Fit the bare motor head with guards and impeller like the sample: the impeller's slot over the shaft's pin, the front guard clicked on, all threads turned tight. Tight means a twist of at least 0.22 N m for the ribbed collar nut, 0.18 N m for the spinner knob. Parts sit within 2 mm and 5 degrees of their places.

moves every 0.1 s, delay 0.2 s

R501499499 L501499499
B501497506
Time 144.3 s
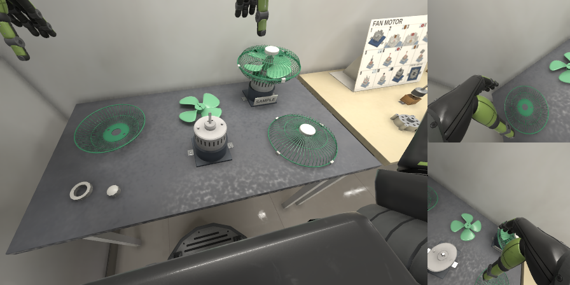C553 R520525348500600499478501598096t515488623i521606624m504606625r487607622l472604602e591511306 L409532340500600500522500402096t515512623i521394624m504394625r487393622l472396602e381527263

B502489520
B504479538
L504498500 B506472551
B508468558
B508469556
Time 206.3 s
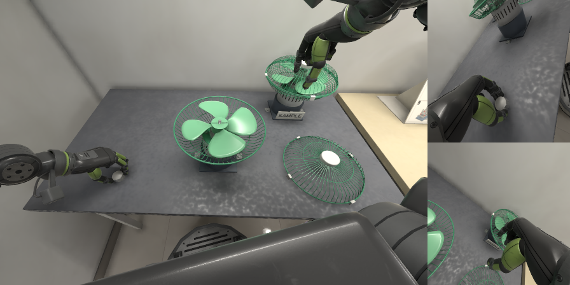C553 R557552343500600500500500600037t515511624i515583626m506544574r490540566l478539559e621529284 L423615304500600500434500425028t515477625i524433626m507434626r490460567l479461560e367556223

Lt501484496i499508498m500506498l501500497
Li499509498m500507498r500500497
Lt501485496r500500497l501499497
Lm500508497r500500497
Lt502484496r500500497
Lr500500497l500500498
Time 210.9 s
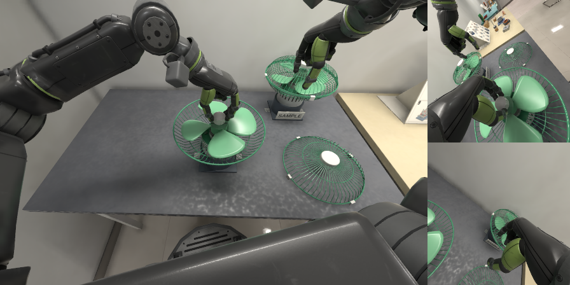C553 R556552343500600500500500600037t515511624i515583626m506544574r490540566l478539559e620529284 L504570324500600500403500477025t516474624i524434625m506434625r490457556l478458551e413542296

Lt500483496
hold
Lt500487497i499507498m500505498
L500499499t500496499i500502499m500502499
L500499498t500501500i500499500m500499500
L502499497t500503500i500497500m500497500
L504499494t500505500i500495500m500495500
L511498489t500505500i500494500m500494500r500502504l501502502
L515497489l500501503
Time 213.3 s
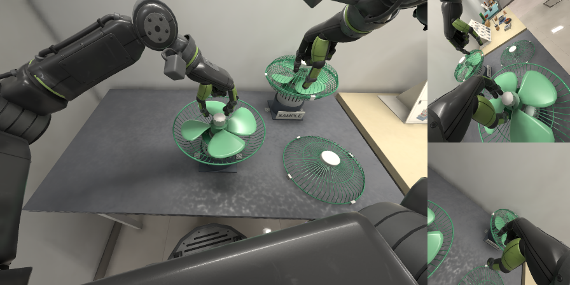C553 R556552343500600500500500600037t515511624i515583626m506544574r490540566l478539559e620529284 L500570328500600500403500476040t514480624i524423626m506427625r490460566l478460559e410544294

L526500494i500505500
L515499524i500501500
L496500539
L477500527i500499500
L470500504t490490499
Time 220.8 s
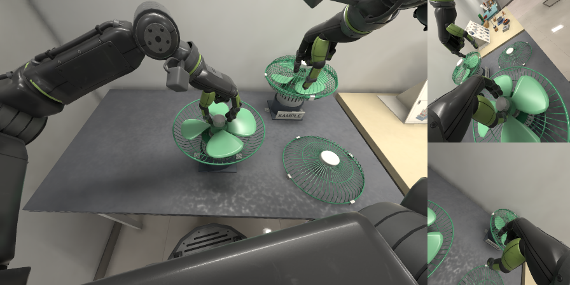C553 R556552343500600500500500600037t515511624i515583626m506544574r490540566l478539559e620529284 L504571324500600501403500477038t515480625i523427626m507427625r490460566l478460559e412543296

L500499498500501500500t500494500i500505500m500505500
L500499498500502500500
L499499499500502500500i500506500m500505500
L499499499500502500500t500495500i500506500m500505500
L499499499500503500500t500500499i500506500m500501500
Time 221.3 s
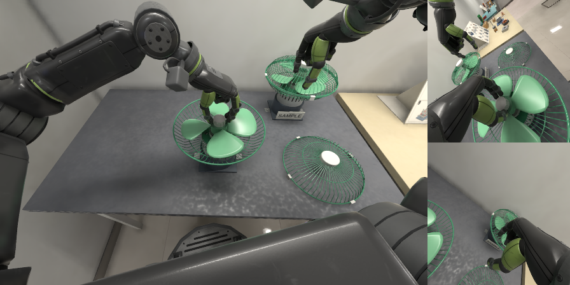C553 R556552343500600500500500600037t515511624i515583626m506544574r490540566l478539559e620529284 L505571324500600500402500478030t515476625i523430626m507431625r490460566l478460559e412543296

L499499499500504500500t501490497i500505498m499505498r500500499
L499499499500508499500t502479494i499509497m499509496r500500497l501500498
L499499499500513499500t502470489i498513495m499513494
L499498499501516500500t502472490r500500497l501499497
L500498498501516500500i498514495m500513495r500500497
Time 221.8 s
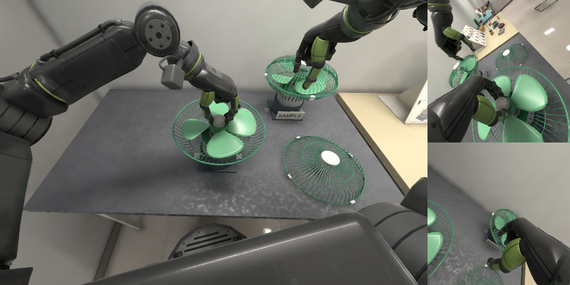C553 R556552343500600500500500600037t515511624i515583626m506544574r490540566l478539559e620529284 L504571324500600500401500486026t516474624i524434625m506433625r490460565l478460559e413545296

L500498498500516500500t499474490i498515495l500500498
L500498498500516500500t497474491r500500497l500500498
L500498498500512500500e509499503
Re500498498 L499498497500508500500t494473491m500511496r500499497l500499498
L499498497500506500500
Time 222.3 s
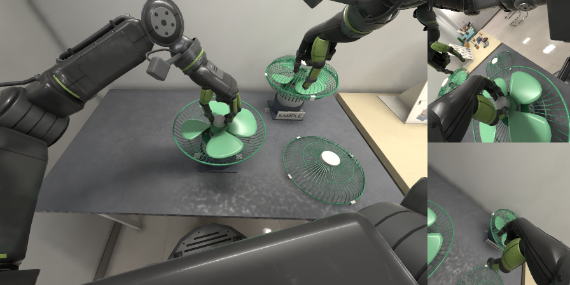C553 R556552343500600500500500600037t515511624i515583626m506544574r490540566l478539559e620529284 L504571324500600500401500516023t520472624i523433625m506435624r490460561l479460555e418548298

L499499499500500500500t493473490r500499498l500499498
hold
Lt492473490r499499498l500499498
hold
Lt491474490r499499499
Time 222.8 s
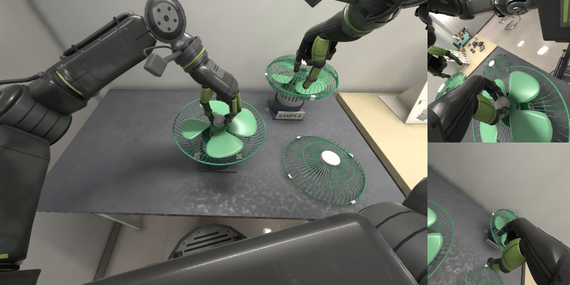C553 R556552343500600500500500600037t515511624i515583626m506544574r490540566l478539559e620528283 L504571324500600500402500521023t520472624i523433625m505435625r490459557l478459552e419547299

hold
Rt500499500i500502500m500500502
Rt500493501i502508501m499502516 Lt490474490r500499500
Rt500485500i505517500m499515536
Rt500480499i506519499m500547546 Lt489474490
Rt500483498i506514498m501558534
Lt488474490
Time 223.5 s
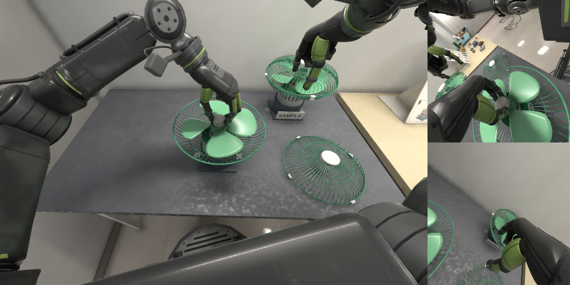C553 R556552343500600500500500600057t515501625i519595626m505550601r490540566l478539559e620528284 L504571325500600500402500521023t519472624i523433625m505435625r490457556l478458551e419547299

Rm501523501
hold
hold
R506501494t500515501i501490501m500488500 L500498499t493485495i499508498m501506498
R514503487t500517501i500488501 Lt499499500i500501500m500501500
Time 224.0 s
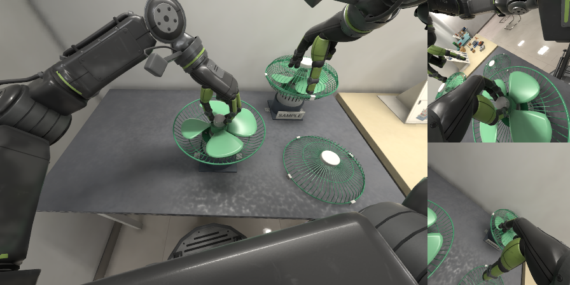C553 R556552343500600500500500600096t515488623i523606624m506605625r490540566l478539559e620528284 L504571325500600500402500521023t518472624i523433625m505434625r490457556l478458551e419547299

R524505480t500515501i500487500m500488500 L500497499t500502500i500498500m500498500
R532507474500501500500t500505500i500489500m500489500 L499496499t499504500i500496500m500496500
R535513471t500505500i500495500m500495500 L499490499t498509500i500491500m500491500r500501502l500501501
R534521471i500495500m500495500 L497484498t497509500r500503503l500502503
R531529474t500505500i500499500m500499500 L487481493t497505500i500496500m501495500r500502506l501502506
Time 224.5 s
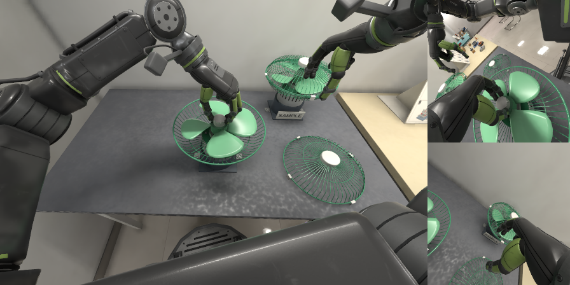C553 R567555335500600501501499600071t515504624i523590625m506591625r490540566l478539559e626539275 L504570324500600500402500521029t519475625i524431625m505432625r490457556l478458551e419547299

R528534478499501499500t500511500i500495500m500496500r500501498l501501498 L474480488r500500504l501501503
R526537479t500505500i500498500m500498500r500501500l501500500e498552462 L462483483i500501500r500500503
R525538479t500498500i501500500m500499500r500500501e493548456 L455488480r500500502l500500502
R524536480500500500500i500502500l500500501e489542451 L453491478r500500502l500500502
R522533482500501500500i500501500e486535455 L453491478r500500502
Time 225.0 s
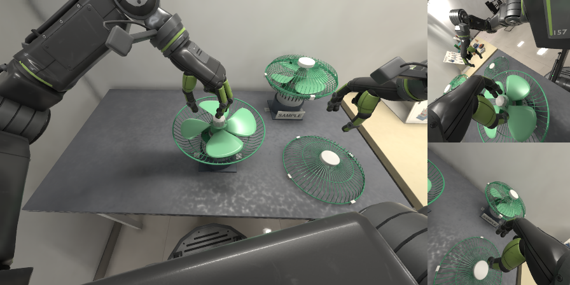C553 R584572322500600500502500600055t515514624i523584626m506585625r490541565l479539558e630566256 L494561320500600501402500521043t515482625i524424625m506425625r490459562l478460556e411543295

R514528488e487525468 L453491479r500500502l500500502
R505520495e491513481 L453491479r500500502e467500472
R500510500e496505492 L453491480e469500470
L453492480l501501501e471502469
L455492481r500501501e474503469
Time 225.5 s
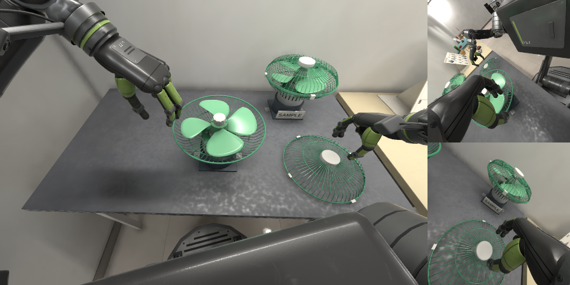C553 R593588314500600500502500600061t515509624i524585626m506585625r490540566l479539559e624583236 L469555309501600501402500521043t515482625i524424625m506425625r490459565l478460559e391544282

L458492482
L467494486
L478496491
L490498496
L497499499
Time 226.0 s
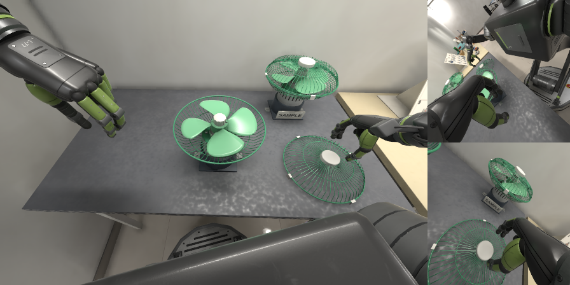C553 R594589314500600500502500600061t515509624i524585626m506585625r490540566l479539559e624583235 L446551299501600501402500521043t515482625i524424625m506425625r490460566l479461560e378546266

hold
hold
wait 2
L500500502
hold
hold
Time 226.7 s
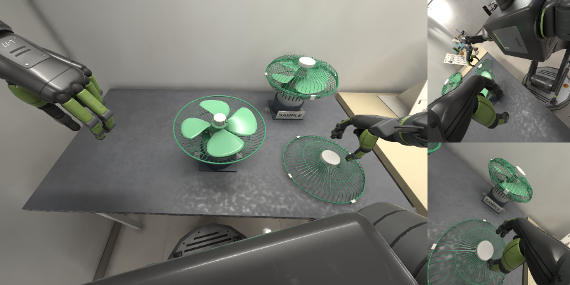C553 R593589314500600500503500600061t515509624i524585626m506585625r490540566l479539559e624583235 L444551298500600500402500521043t515482625i524424625m506425625r490460566l479461560e377546264

hold
R499507499
R499516499
R499523499e492510485
R499526499e492506482
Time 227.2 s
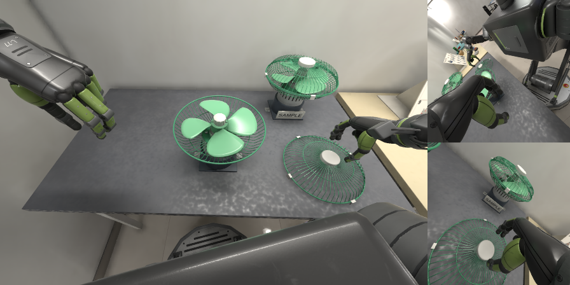C553 R593592314500600500503500600061t515509624i524585626m506585625r490540566l479539559e623583234 L444551298500600500402500522043t515482625i524424625m506425625r490460566l479461560e378546265

R499521499e496498483
R499514500e499495488
R499507500e499497494
hold
hold
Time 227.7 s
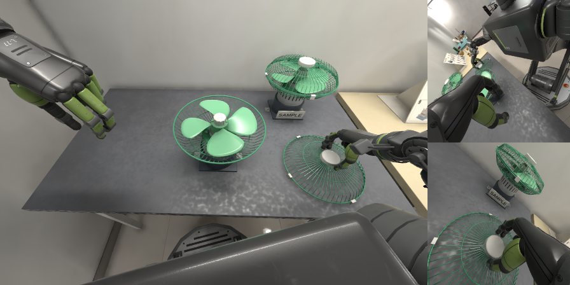C553 R593603314500600500502500600061t515509624i524585626m506585625r490540566l479539559e621584226 L444551298500600500402500521043t515482625i524424625m506425625r490460566l479461560e378546265

hold
Rt500505500i500495500m500495500
hold
Rt500505500m500495500
Rt500504500i500495500m500495500
Rt500499500i500495500m500495500
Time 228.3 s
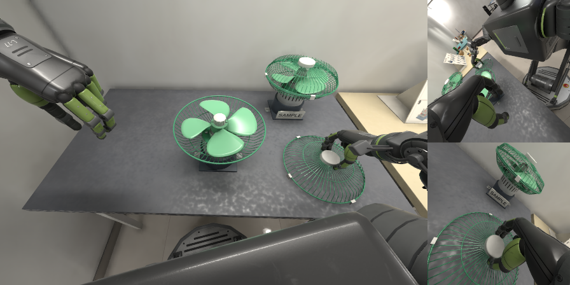C553 R593603314500600500503500600054t515512624i524581626m506581625r490540566l479539559e620584226 L444551298500600500402500522043t515482625i524424625m506425625r490460566l479461560e378546265

Ri500495500m500495500
Ri500500499m500495500
Ri500501500m500495500
Rm500495500
Rm500494500
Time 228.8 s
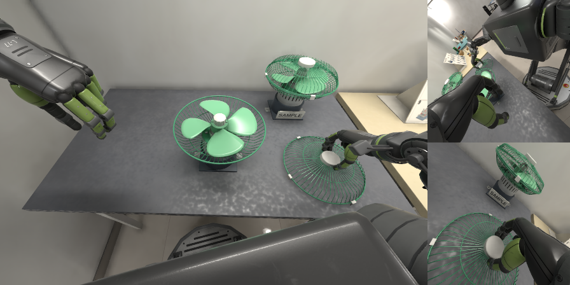C553 R593603314500600500503500600052t515510624i524577625m506577626r490540566l479539559e620584226 L444551298500600500402500521043t515482625i524424625m506425625r490460566l479461560e378546265

Rm500494500
Rt500502500m500494500
Rt500502500m500493499
Rt500502500m500493499
Rt500501500m500493499
Rt500507500i500497500m500497499
Rt500519499i499492499m500493498r500500497l500500498
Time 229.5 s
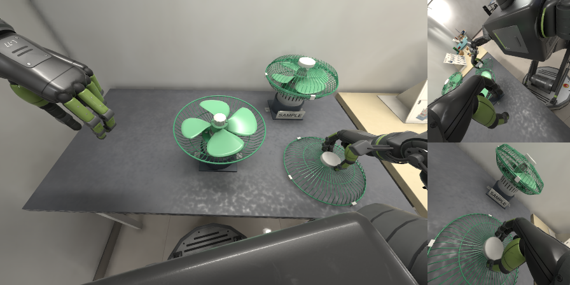C553 R593603314500600500503500600053t515507624i524578626m506571626r490540566l479539559e620584226 L444551298500600500402500521043t515482625i524424625m506425625r490460566l479461560e378546265

Rt501531496i499487498m499488496
Rt502532494i499488497m499486494r500500497l501500497
Rt502532494i499488498m499482494r500500497
Ri499487497r500500497l501501498
Rr500500497l501500498
